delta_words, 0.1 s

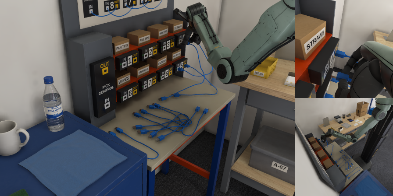R 219 463 1432, -30 92 26, 67 1 74, 3, tips 23 40 128, 25 70 131, 8 54 75, -14 52 67. Base. Camera 714, 1 48 88, 100 -2 0

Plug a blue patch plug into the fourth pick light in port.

R right 0 close 3t501508497i501492496m500500500r500500500
